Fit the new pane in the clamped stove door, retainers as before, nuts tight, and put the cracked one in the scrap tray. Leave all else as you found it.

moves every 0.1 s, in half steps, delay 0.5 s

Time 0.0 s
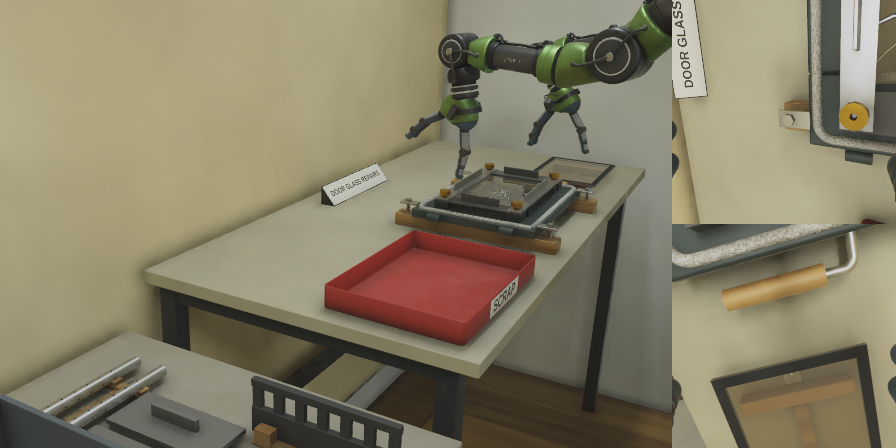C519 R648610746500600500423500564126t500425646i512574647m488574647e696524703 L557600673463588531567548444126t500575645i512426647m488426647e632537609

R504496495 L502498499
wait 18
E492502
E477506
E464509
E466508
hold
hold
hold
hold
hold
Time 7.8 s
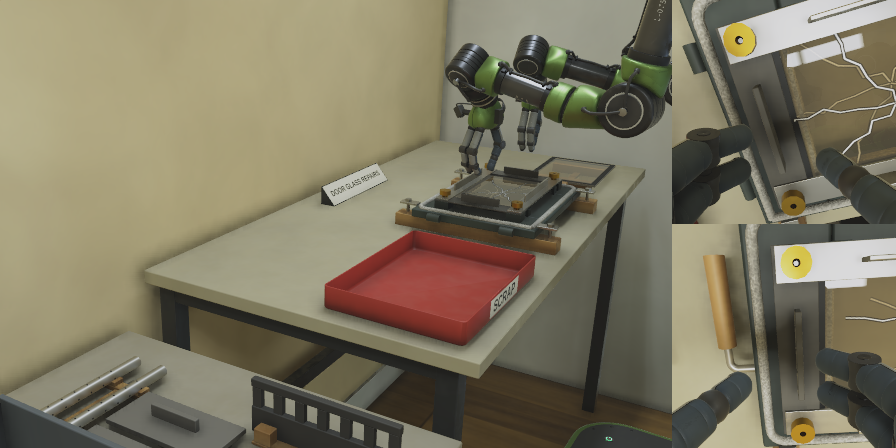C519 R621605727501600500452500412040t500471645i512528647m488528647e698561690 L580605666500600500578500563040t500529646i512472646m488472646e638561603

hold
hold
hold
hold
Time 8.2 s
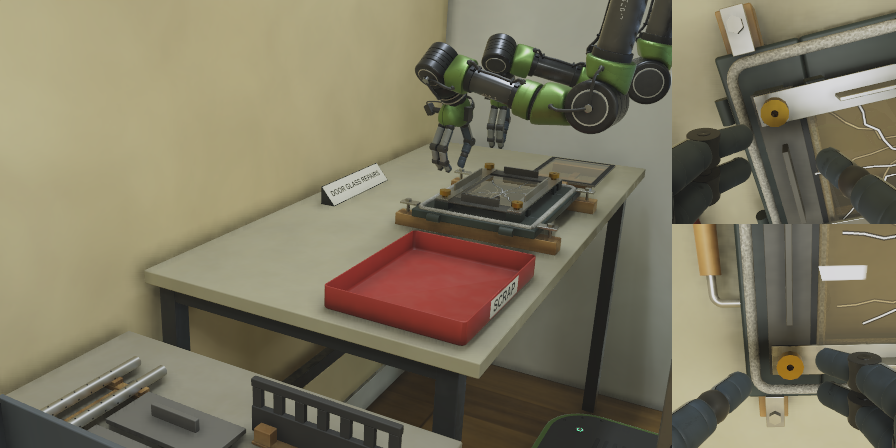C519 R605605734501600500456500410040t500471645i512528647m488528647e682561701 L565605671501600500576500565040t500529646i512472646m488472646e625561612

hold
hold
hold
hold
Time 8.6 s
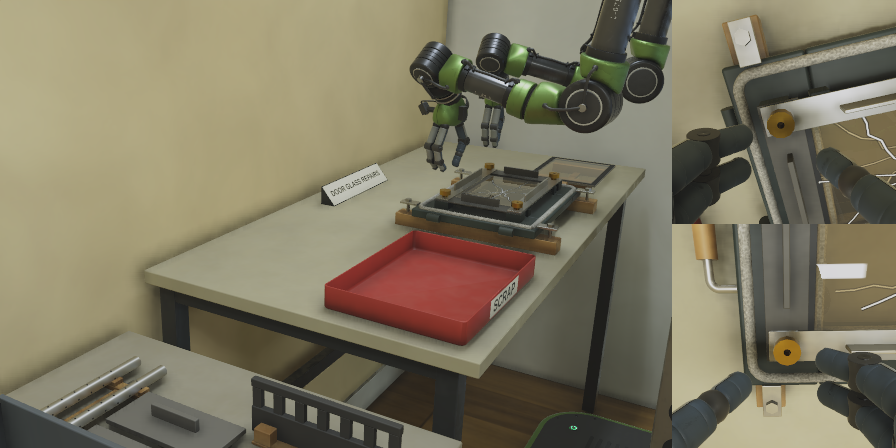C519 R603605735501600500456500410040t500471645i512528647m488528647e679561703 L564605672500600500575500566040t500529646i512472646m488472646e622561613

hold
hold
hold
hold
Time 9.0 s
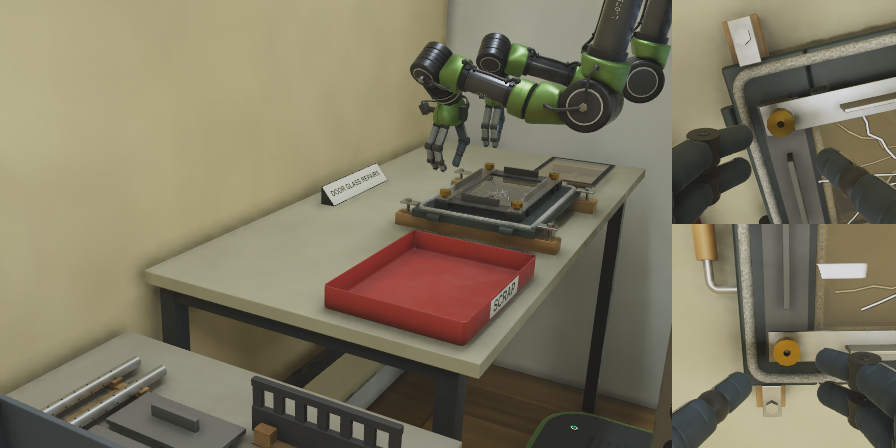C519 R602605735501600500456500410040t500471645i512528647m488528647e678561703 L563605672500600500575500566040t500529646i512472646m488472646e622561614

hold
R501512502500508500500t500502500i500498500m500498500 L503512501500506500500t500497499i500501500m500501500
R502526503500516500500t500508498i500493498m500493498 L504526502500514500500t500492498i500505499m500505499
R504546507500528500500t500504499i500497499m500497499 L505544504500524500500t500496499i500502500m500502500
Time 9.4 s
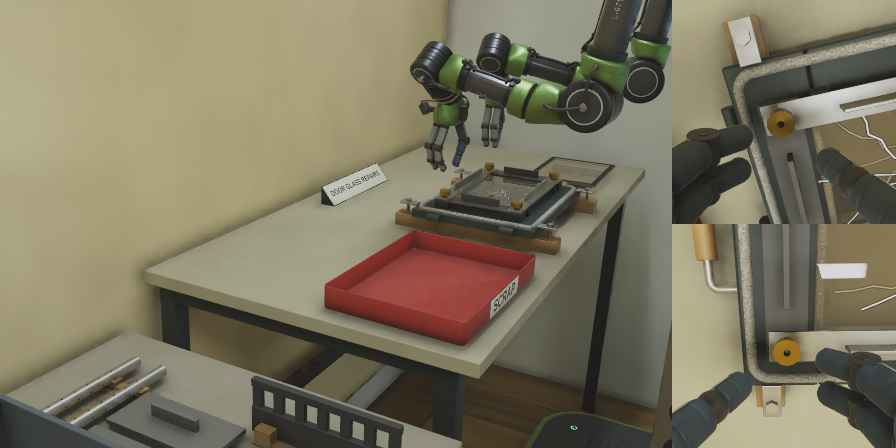C519 R602605735500600500456500410040t500471645i512528647m488528647e679561703 L564605672500600500575500566040t500529646i512472646m488472646e622561614

R502560508501532502500t500499500i500501500m500501500 L506558506501530502500t500492498i500507499m500507499
R502564508501530502500t500496501i500503501m500503501 L505562504501528502500t500504501i500498501m500498501
R500558504501522502500t500501501i500498501m500498501 L505556504501520502500t500499502i500502501m500502501
R501540502500512500500t500507501i500493501m500493501 L503540501500512500500t500499502i500503501m500503501
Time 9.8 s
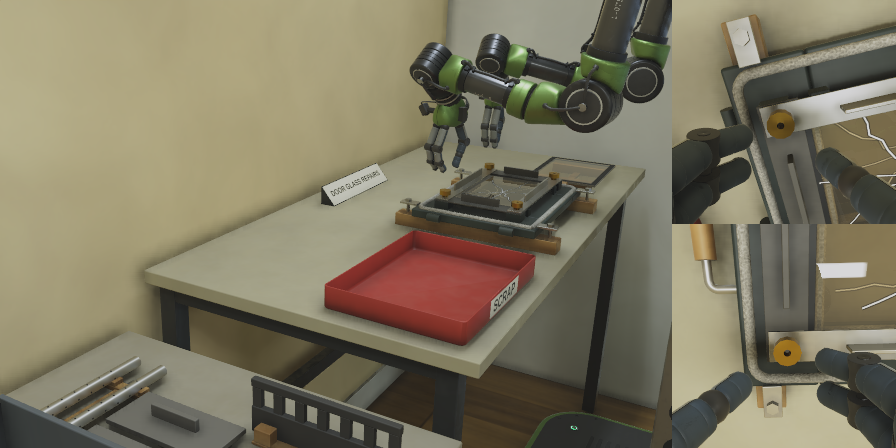C519 R602606735501600500454500411038t500472645i512527647m488527647e678561703 L564606672500600500577500564038t500528645i512473646m488473646e622561614

R502524499t500508498i500494498m500494498 L502524499
Rt500519493i500485495m500485495 Lt500495500i500505500m500501500
R504504500t500528485i500476490m500477490 Lt500495500i500505500
Rt500526485i500475490m500476490 Lt500498500i500502500m500502500
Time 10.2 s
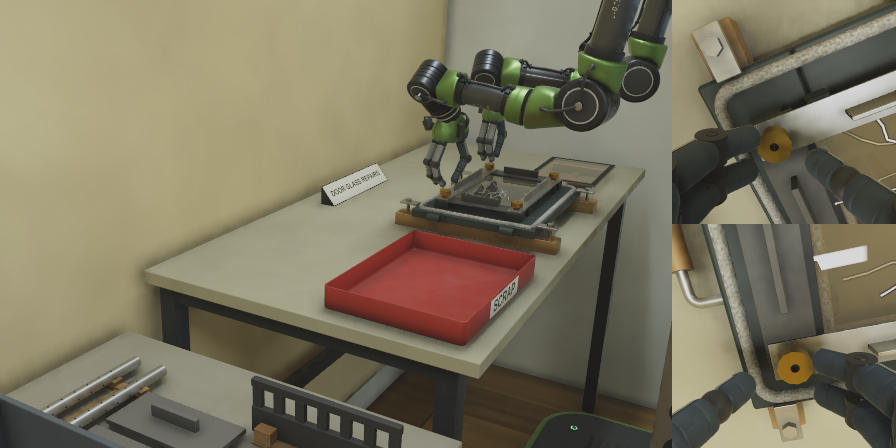C519 R602616737500600500439500421036t500473645i512526646m488526646e676561704 L564616673500600500586500551030t500523644i512476646m488476646e621561615

Rt500524487i500474489m500474490 Lt500492497i500506498m500508498
Rt500521489i500474489 Lt500481491i500514494m500518494
R505502501500492500500 L504500502500492500500t500471483i500523489m500527489
R504504502500454500500m500475489 L503498501500454500500i500522490
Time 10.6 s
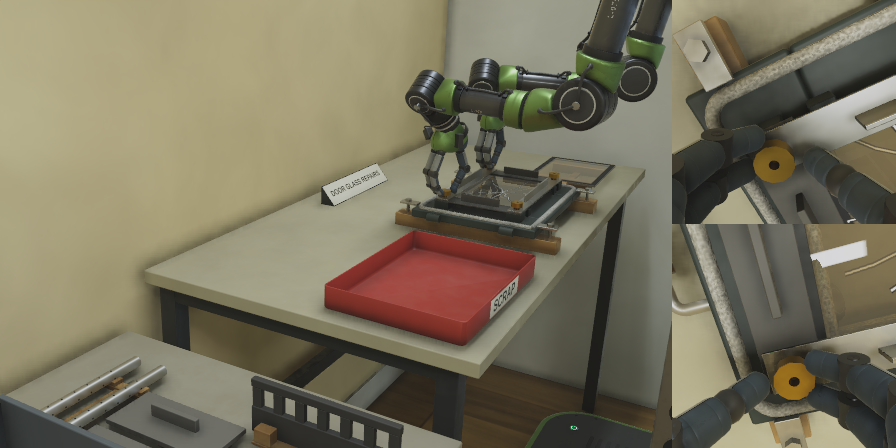C519 R602621736500600500436500423017t500486642i512520645m488520645e675560704 L564621673500600500588500548025t500520646i512480647m488476647e620560616

R503504501498410501500 L502498499500410500500t500475485i500522490m500528488
R504504500498376501500 L502496496500376500500t500474485i500518492m500531487
R503504498500364500500 L504496495500364500500
R505504497500360500500 L506496494502360499500i500517493
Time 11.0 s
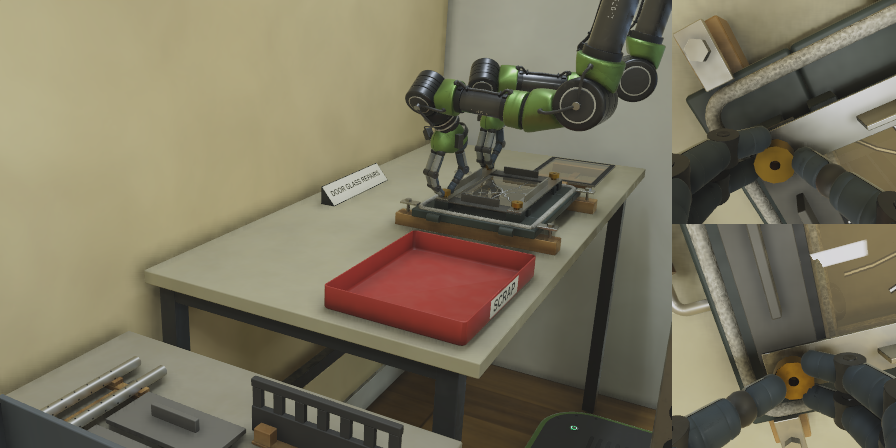C519 R602620736500600500436500423009t500492638i512519645m488518646e675560704 L564621673500600500588500548015t500513643i512484646m488478647e620560616

R506504494498368501500t500514493i500481492m500481492 L508496493500368500500t500480489i500512495m500523491
R509500495488406496500t500505498i500493498m500494498 L510492494489408502500t500493497i500504498m500508498
R510498494478452490500t500500499i500501500m500501500 L512488493476452498500t500501500i500499500m500499500
R512494493468482482500t500499500i500503500m500503500 L514484492465484496500t500501500i500498500m500497500
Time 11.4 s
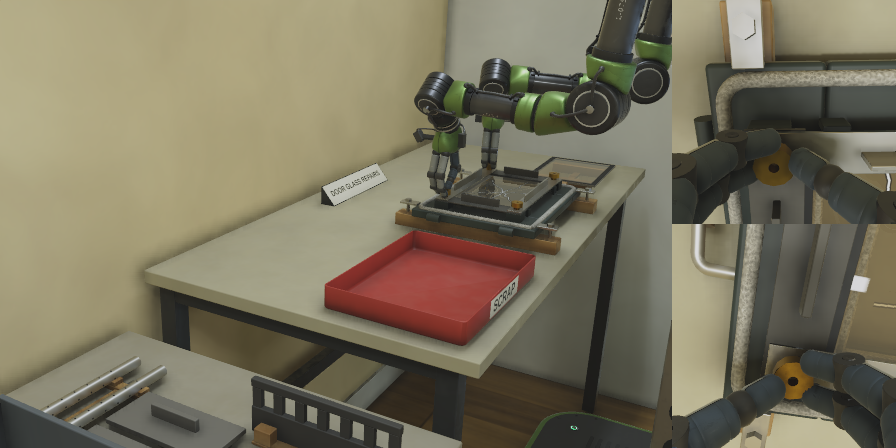C519 R601620736500600499484499401009t500492638i512518645m488518646e682561703 L563621673500600499551501586010t500511642i512489644m488479646e625561612

R510492489464496479500t500499500i500505500m500505500 L510482489461496493500t500501499i500497499m500495500
R495494465472504484500t500500499m500505500 L487486475471504494500t500500499i500495500m500494500
R484498442485510490500t500502499 L463492457484510496500t500503499i500490501m500496500
R499500433494514494500t500505498 L474496441493514500500t500504500i500490502m500499500
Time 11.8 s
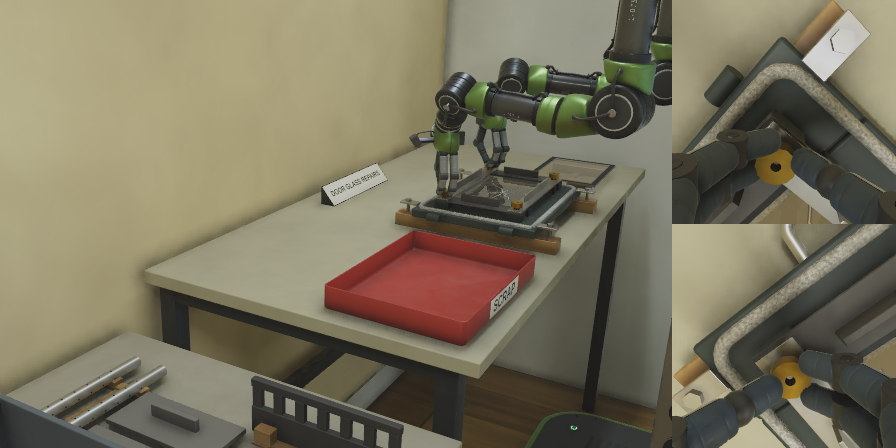C519 R601620736504600495551494414011t500489639i512517645m488517646e692562701 L562621672501600493484507598013t500515643i512489645m488479646e634562606

R532504441498516497500t500510497 L508498439497516499500t500504500i500492502m500501500
R564500482499516498500t500508497 L553498464500516500500t500504501i500495501
R574498526500516500500t500496503i500502501m500501501 L580498496500516500500t500502501i500497501
R549498562498516501500t500490505m500502501 L573500540500518500500
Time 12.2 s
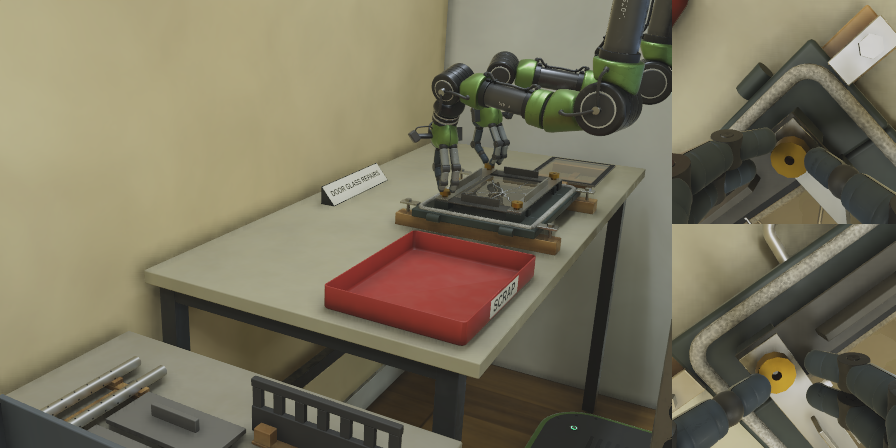C519 R600618732512597479549476416025t500480641i512522645m488522646e684562703 L560618669504597476485525596027t500523644i512484644m488474646e628562611

R511500573498516501500t500487506i500502501 L540502567500518500500t500506502
R471500545500516500500t500490504 L488500554499518498500t500502501
R444500501502516499500i500501500m500501500 L448500522499516498500
R432500464502516499500t500497501i500501500 L423500493500516500500t500499500
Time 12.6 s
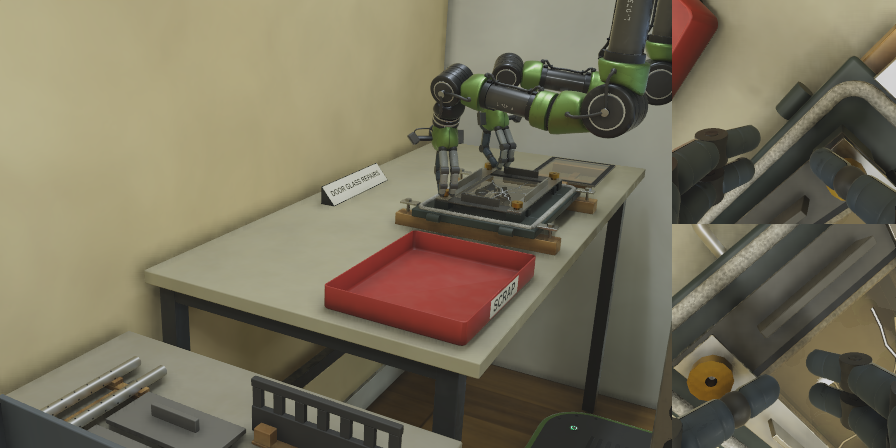C519 R605619725512597477542475413016t500489638i512522645m488523646e689562701 L563618661502597475492525596030t500523644i512476646m488475646e632562608

R435498446502516499500 L422498475500516500500
R471496440500516500500 L455498457500516500500
R516498446500516500500t500503500 L498498447500516500500
R560498476498516501500 L549498457501516502500
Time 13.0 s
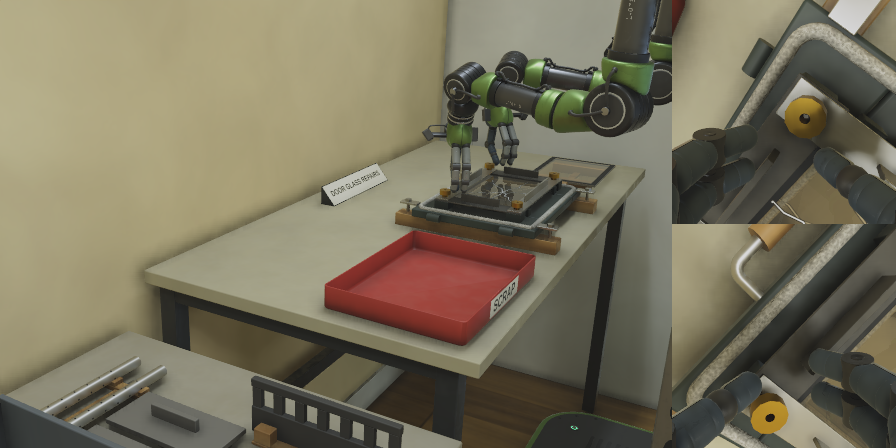C519 R607619735508597475533474409030t500476644i512524646m488524646e689562701 L568618670499597474503526597035t500528646i512475647m488475646e632562608

R581498510498516501500 L580496482501516502500
R571500548500518500500 L583500522499518498500
R536502572500518500500t500494501 L559500556499518498500t500505501
R485502553500518500500 L502500557500518500500
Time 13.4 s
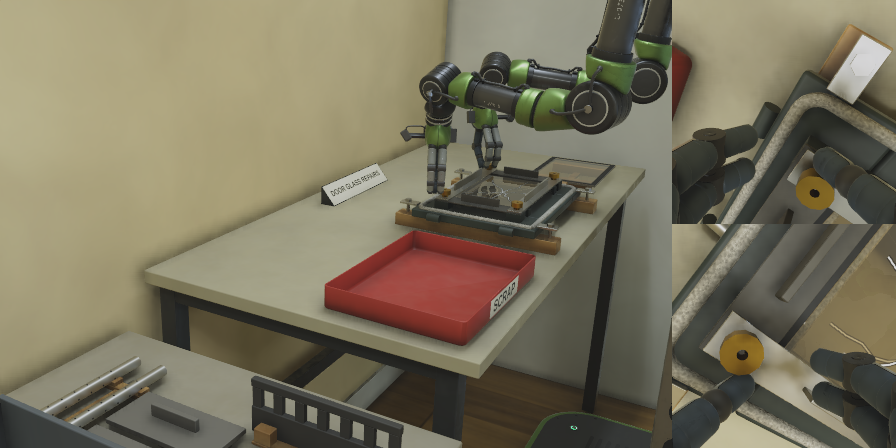C519 R597619727507597475524474406034t500473645i512525646m488525646e682561703 L556619666497597474513526596035t500527646i512475647m488475646e626561612

R445502517499516498500t500499500 L453500535500516500500t500501500
R424500483501516497500 L423502512500516500500
R424498467502516499500 L417500494500516500500
R458496450500516500500 L446498469500516500500t500499500
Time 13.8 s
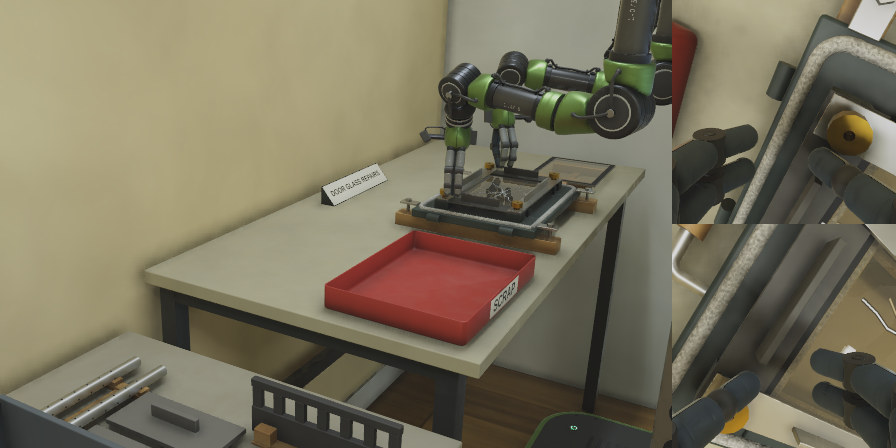C519 R608618729503597475514475404032t500476645i512525646m488525646e691562701 L568618663494597475522526594033t500525645i512475647m488475646e634562606

R505498446501516502500 L488496449500516500500
R554496462501516502500 L539496448500516500500
R583498490500516500500 L573496463500516500500
R583502529499518498500 L585500502500516500500
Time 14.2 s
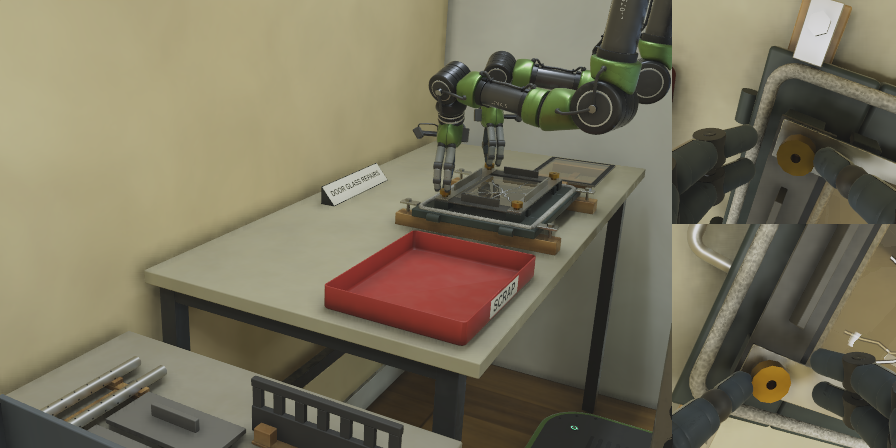C519 R600619733502597474504474404036t500471646i512525646m488525646e683561703 L560618670491597475531526591035t500527646i512475647m488475646e627561611

R552504560499518498500t500494501 L570502539500518500500t500505501
R498502555498516501500 L516500553498518501500
R452502529499516498500t500499500 L464500545499516498500t500501500
R420500504500516500500 L427500530499516498500
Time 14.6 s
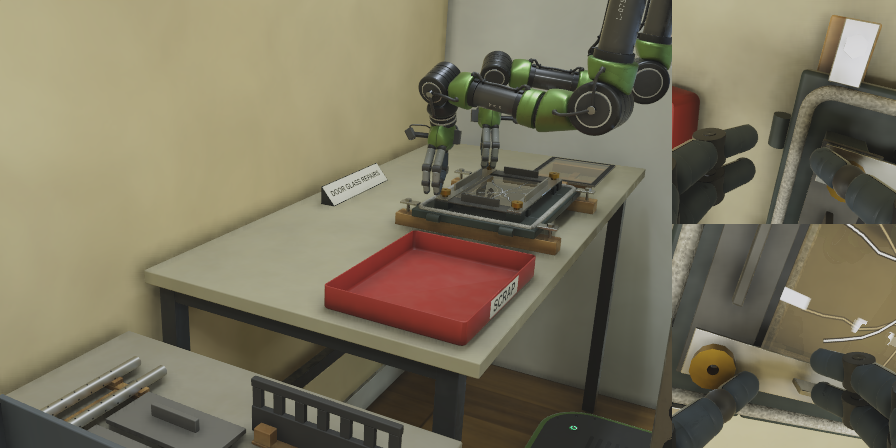C519 R599618725498597475496475403029t500478644i512525646m488524646e683561703 L558618663489597477540526588031t500523645i512475647m488475646e627561611

R417498487502516499500 L419500516501516497500
R449496465500516500500 L440500485500516500500
R491496447500516500500t500503500 L476498456501516502500t500498500
R544498450500516500500t500501500 L527496440501516502500t500499500
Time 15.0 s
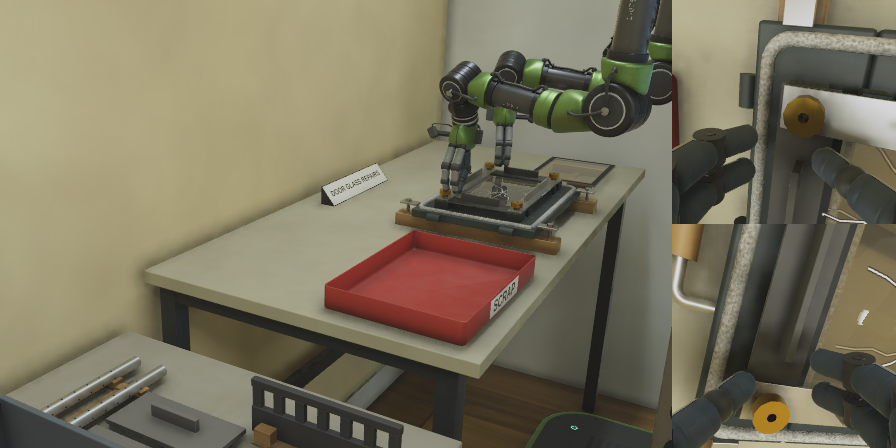C519 R607619733496597474485474405034t500473645i512525646m488525646e688562702 L567618668486596478549526583034t500526645i512475647m488475646e631562608

R577498470501516502500 L564494447501516502500
R588502510499518498500 L583498483499516498500
R566502547500518500500t500494501 L576502522499518498500t500505501
R510500555498518501500t500496501 L526500547498518501500
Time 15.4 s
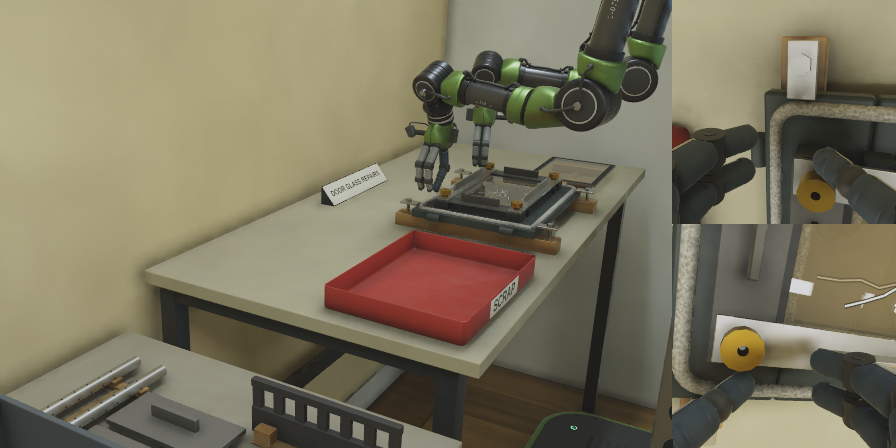C519 R594619730494597475476474406034t500473645i512525646m488525646e677561705 L554619670485597479557526578035t500527645i512475647m488475646e622561615

R461502540500516500500t500499500 L475502552500516500500t500501500
R425502522499516498500 L437500547500516500500
R416500508499516498500 L427500537500516500500
R441498480500516500500t500501500 L438498502500516500500
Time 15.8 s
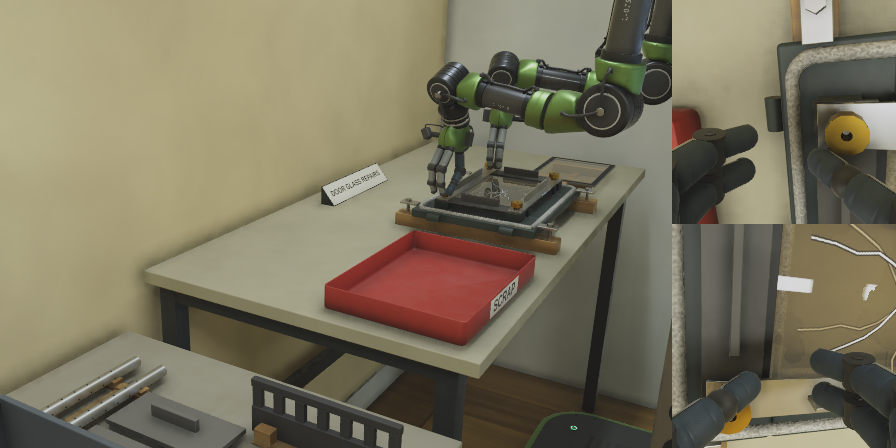C519 R605618726491597476467475409032t500476645i512525646m488525646e686562702 L563618663483597481564525572032t500525645i512475647m488475646e630562609

R480496451500516500500t500503500 L467498464500516500500
R533496443501516502500t500501500 L510498435500516500500
R570496453501516502500 L550496432500516500500
R587502490499518498500 L575498462500516500500
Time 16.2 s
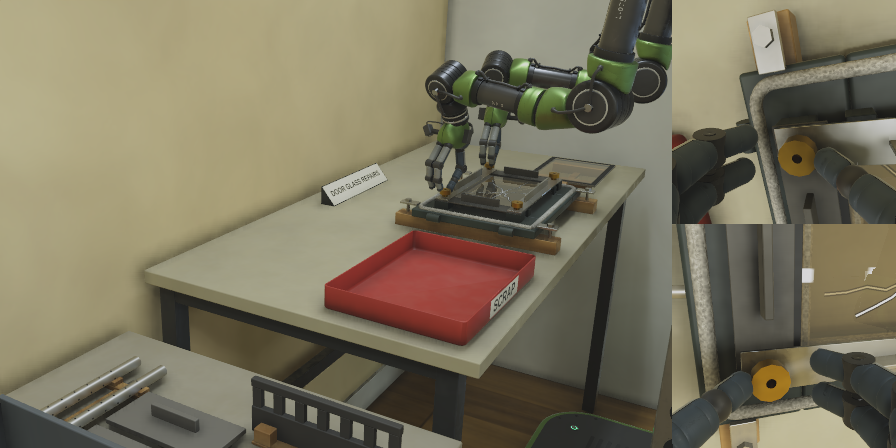C519 R599619734489597477457474413036t500472645i512525646m488525646e681561704 L560618672481597483571526565036t500528646i512475647m488475646e626561613

R576502529499518498500t500493502 L581500503500518500500
R528500553500518500500 L544500541498518501500t500504501
R481502554500516500500t500499500 L499500557497516499500
R465502535 L479502543499510498500t500501500
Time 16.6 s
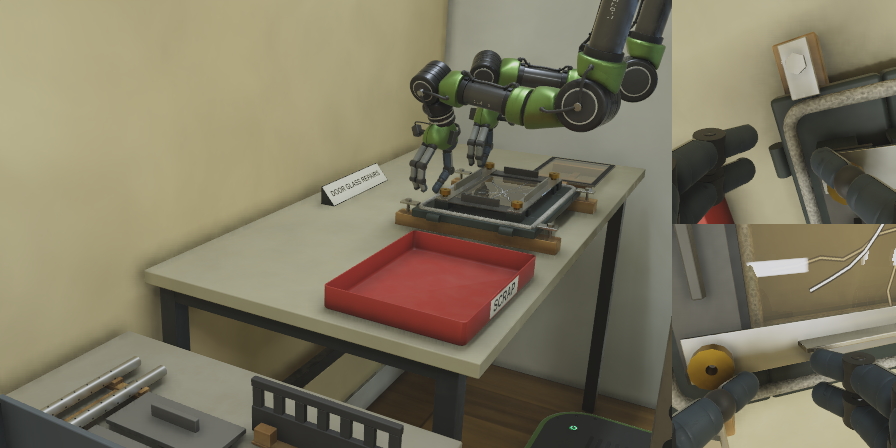C519 R594618727486597478450474418029t500478644i512525646m488525646e677561704 L554618667479597485577526558031t500523645i512475647m488475646e622561615

hold
R494498501 L497500502
L505496497t500499500
hold
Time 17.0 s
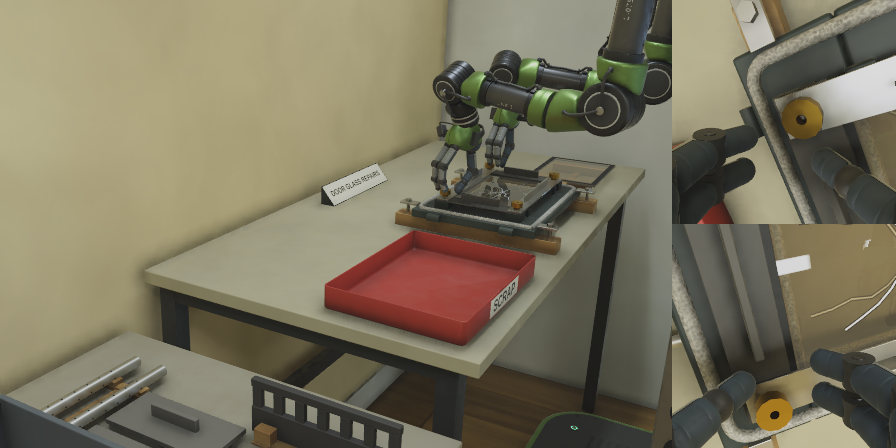C519 R605618731484597480441474423034t500473646i512525646m488525646e686562702 L565618667477596487583526549034t500526645i512475647m488475646e629562610

Lt500498500
Lt500499500
hold
R498502501
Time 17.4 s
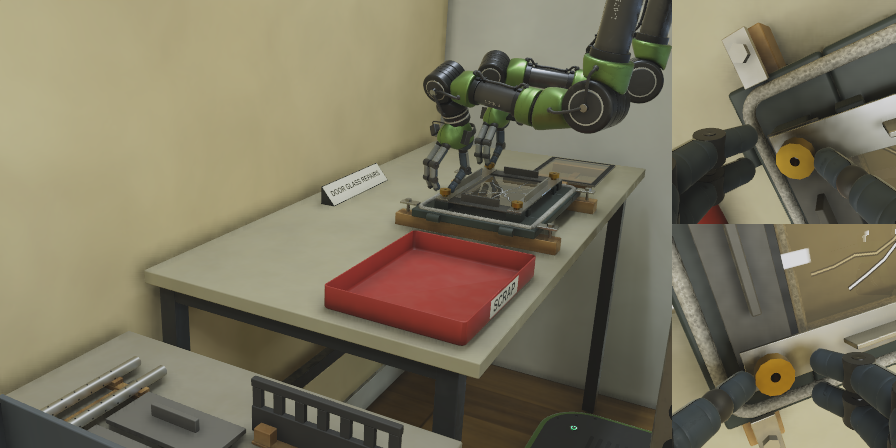C519 R600619735484597480439474425034t500474645i512525646m488525646e681561704 L562618671478597487585525547035t500528645i512475647m488475646e625561613

hold
hold
hold
R469496502 L473498514
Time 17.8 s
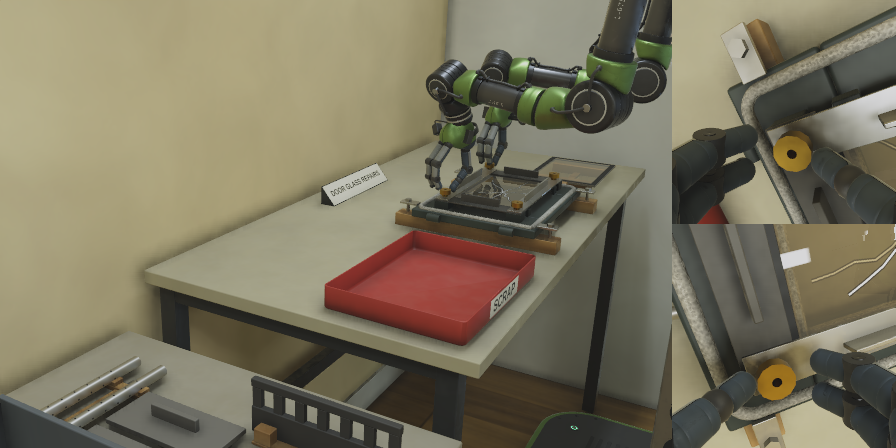C519 R601618734484597480439474425034t500474645i512525646m488525646e681561704 L563618671478597487585526547034t500526645i512475647m488475646e625561613

R440496501 L446500523
R438496482 L437498503
R467498452t500502500 L452500466
R518498438 L496498435
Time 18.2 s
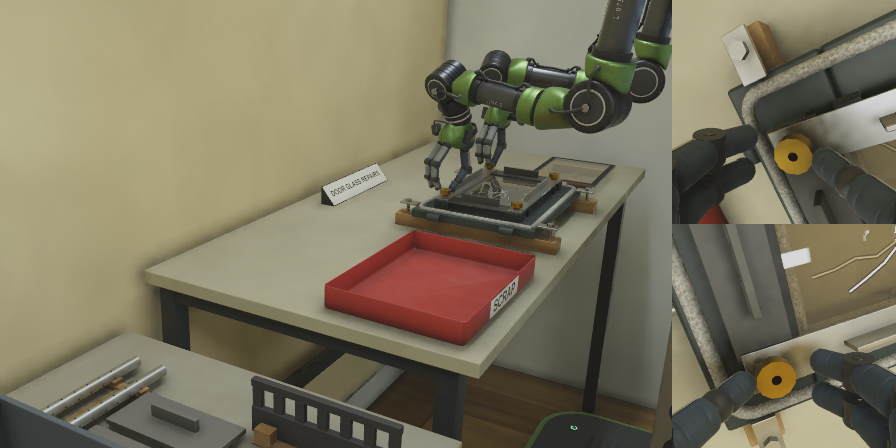C519 R601619735484597480439474425034t500474645i512525646m488525646e681561704 L562618671478597487585526547034t500526645i512475647m488475646e625561613

R564496440 L541498424
R589498477 L573496451
R584500519t500495501 L584498492t500504501
R532500546t500496501 L546498533
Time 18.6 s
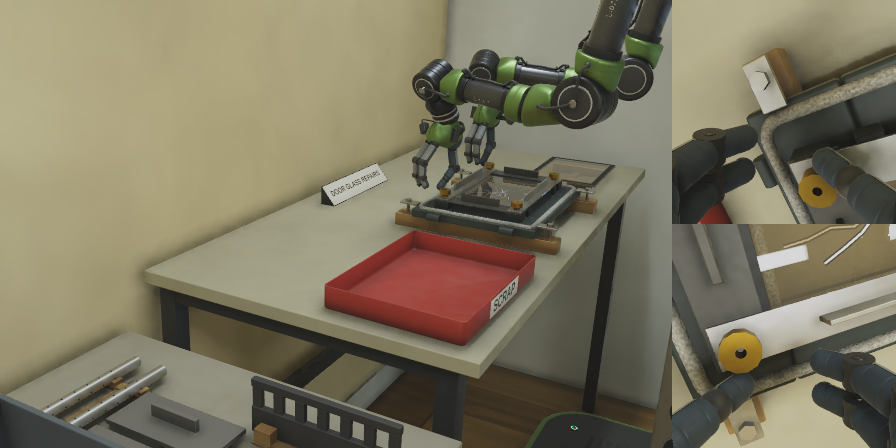C519 R592619734484597480439474425034t500473645i512525646m488525646e674560706 L554618673478597487585526547034t500526645i512475647m488475646e620560618

R476502549 L495502554t500501500
R433502543 L451502562
R419500528 L436502553
R437498492t500503499 L439500516
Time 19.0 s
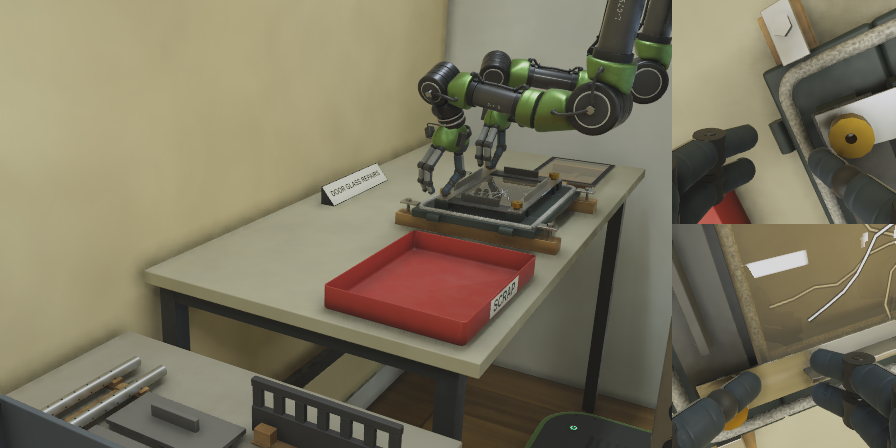C519 R601618726484597481439475425032t500476645i512525646m488525646e682561703 L560618663478597488585525547032t500525645i512475647m488475646e626561611

R470498455t500505499 L457500468t500496499
R526496435 L501496432t500499500
R567494441t500501500 L542494423
R587498478 L574496453
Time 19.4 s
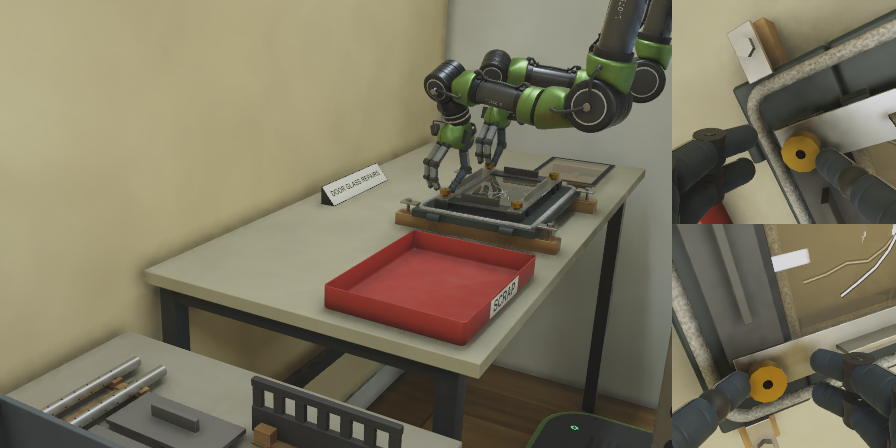C519 R598618734484597480438474425038t500470646i512525646m488525646e680561704 L560618672478597487585526546038t500530646i512475647m488475646e625561614

R578502521t500495501 L582500493
R528500546 L542500535
R476502549t500499500 L493502554
R434500542 L451502562
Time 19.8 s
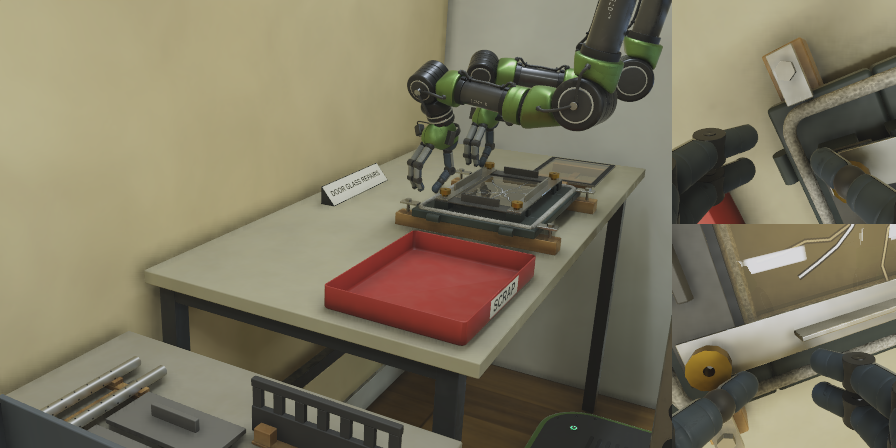C519 R593618728484597481439475425030t500477645i512525646m488525646e675560705 L553618667478597488585525547032t500524645i512475647m488475646e620560616

R420500527 L438500552
R437498492 L439498516
R470498455 L457498468t500496499
R524496434 L501498432
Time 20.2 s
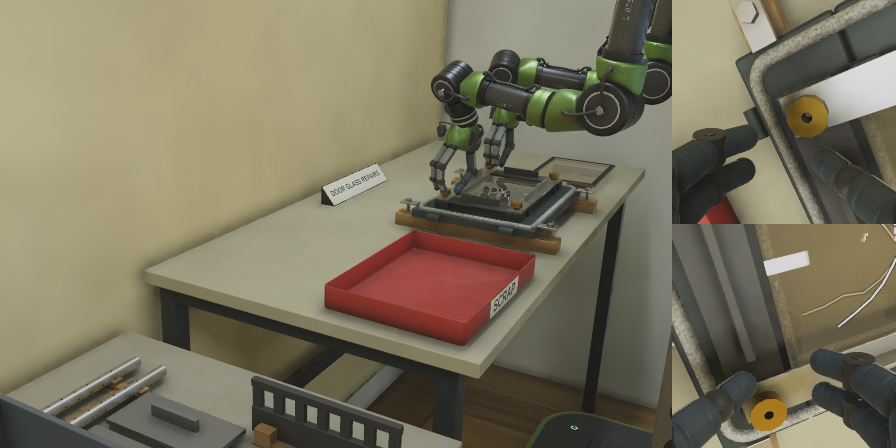C519 R604618730483597480439474425034t500474645i512525646m488525646e685562702 L564618666477597488585526547034t500526645i512475647m488475646e629562610

R567496441 L541496421t500499500
R587498478 L573498451
R581502521t500496501 L582500493t500504501
R528500546t500497501 L542498535
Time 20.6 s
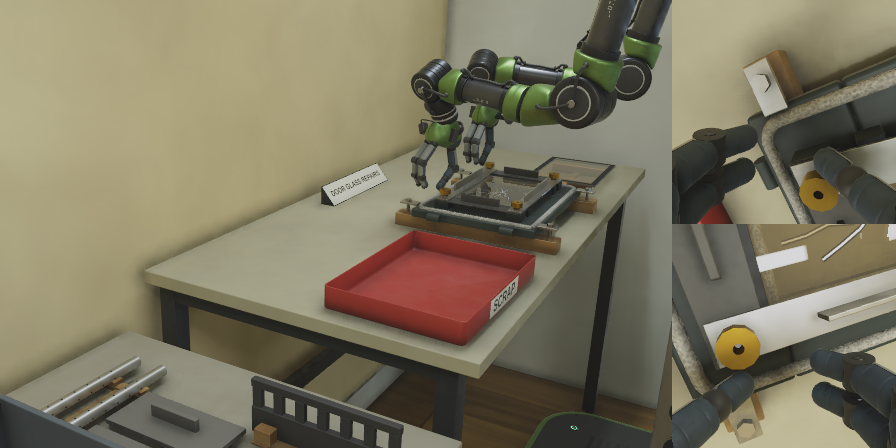C519 R592618734484597480439474425034t500473645i512525646m488525646e674560706 L554618673478597487585525547035t500527646i512475647m488475646e620560618

R476502549 L494500555
R431502541 L451500562
R420502527 L438502552
R437498492t500503499 L438500514t500497500
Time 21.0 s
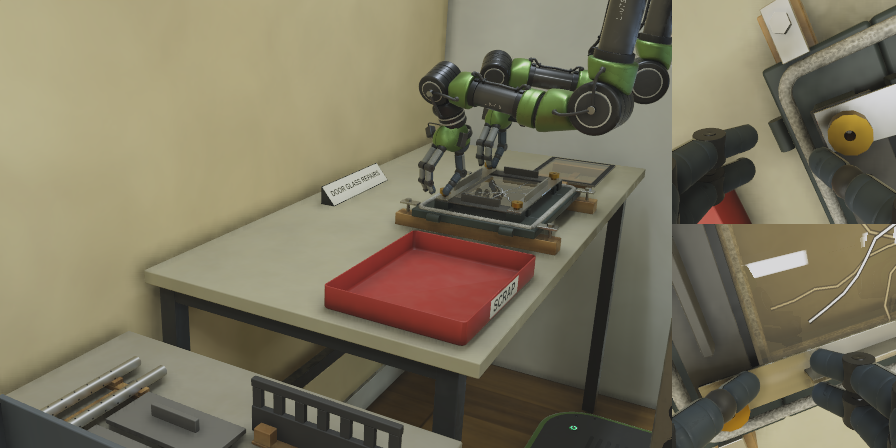C519 R601618726484597481439475425032t500475645i512525646m488525646e682561703 L560618663478597488585525547033t500525645i512475647m488475646e626561611

R472498454t500505499 L457500468
R526496435 L501496432
R567496441t500501500 L542496423
R585498479 L574498453t500501500
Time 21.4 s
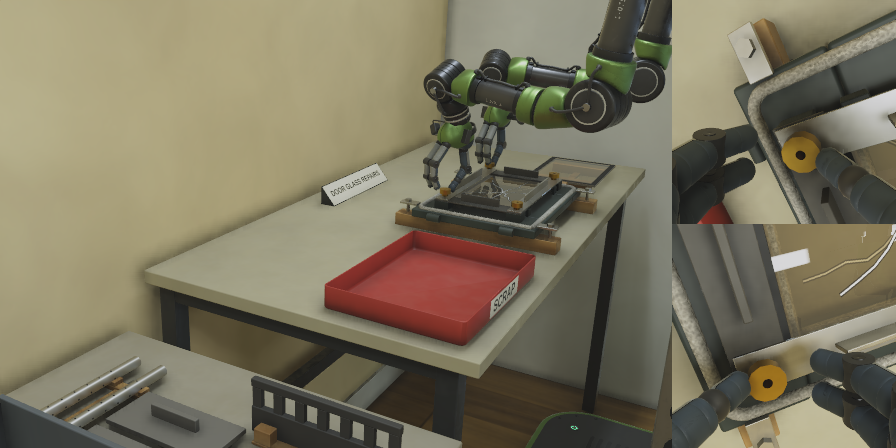C519 R598618734484597480438474425038t500470646i512525646m488525646e680561704 L560618672478597487585526546038t500530646i512475647m488475646e625561614

R578500521t500495501 L582500493t500504501
R528500546 L542498535
R476502549 L494500555t500501500
R434502542 L451500562
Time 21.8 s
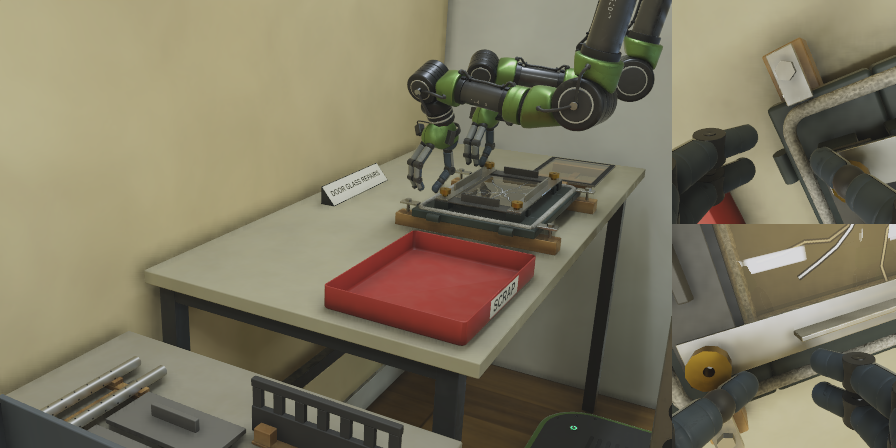C519 R593618728484597481439475425030t500477645i512525646m488525646e675560705 L553618667478597488585525547032t500524645i512475647m488475646e620560616

R423500528 L438502552
R437498492t500503500 L438500514
R470498455t500505500 L457500468t500496499
R524496434t500502500 L501496432t500499500
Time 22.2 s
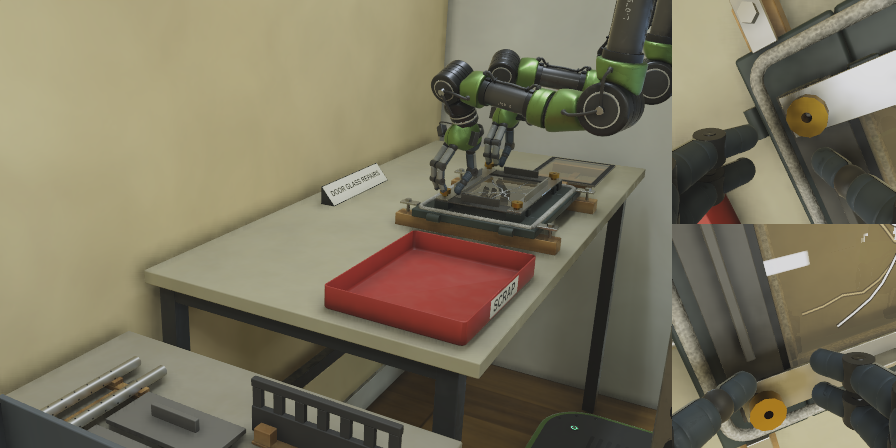C519 R604617730483597480439474425034t500474645i512525646m488525646e685562702 L565617666477597488585526547034t500526646i512475647m488475646e629562610

R567496441 L542496423
R587498478 L573496451
R580500520t500495501 L582500493
R528500546 L544498534
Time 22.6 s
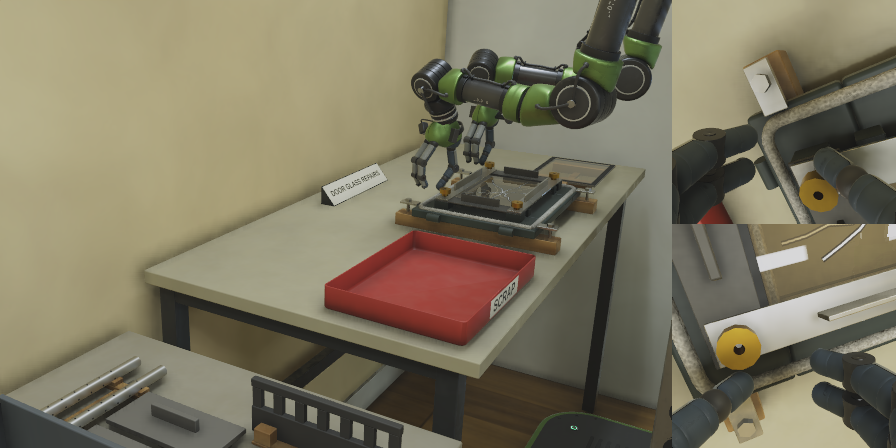C519 R592618734484597480439474425034t500473645i512525646m488525646e674560706 L554618673478597487585525547035t500527645i512475647m488475646e620560618

R476502549 L494500555
R434502542 L451502562
R420500527 L436502553
R437498492t500503499 L438500514
